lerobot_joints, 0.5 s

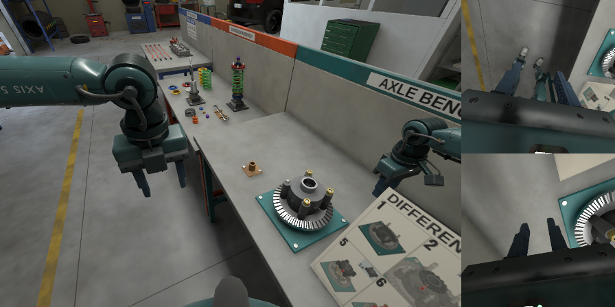R joints 80 60 -94 72 -91 78 -5, 505 -449 149, -2 -1 -100, -30 95 -1, 32. L joints 111 40 -103 117 -75 84 -85, 386 133 310, 0 0 -100, 36 -93 0, 58. Torso joints 501. Base. Camera 114 0 619, 77 0 -64, 0 -100 0
{"right_j1.pos": 80.4, "right_j2.pos": 60.1, "right_j3.pos": -94.0, "right_j4.pos": 72.0, "right_j5.pos": -91.3, "right_j6.pos": 78.0, "right_j7.pos": -5.2, "right_grip.pos": 29, "left_j1.pos": 111.4, "left_j2.pos": 40.2, "left_j3.pos": -102.7, "left_j4.pos": 116.5, "left_j5.pos": -74.8, "left_j6.pos": 84.3, "left_j7.pos": -85.3, "left_grip.pos": 53, "t1.pos": 501.1, "forward.pos": 0.0, "left.pos": 0.0, "turn_left.pos": 0.0}

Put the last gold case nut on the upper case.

{"right_j1.pos": 75.3, "right_j2.pos": 67.9, "right_j3.pos": -97.7, "right_j4.pos": 68.8, "right_j5.pos": -99.7, "right_j6.pos": 72.4, "right_j7.pos": -65.0, "right_grip.pos": 29, "left_j1.pos": 111.4, "left_j2.pos": 40.2, "left_j3.pos": -102.7, "left_j4.pos": 116.6, "left_j5.pos": -74.8, "left_j6.pos": 84.3, "left_j7.pos": -85.3, "left_grip.pos": 53, "t1.pos": 501.1, "forward.pos": 0.0, "left.pos": 0.0, "turn_left.pos": 0.0}
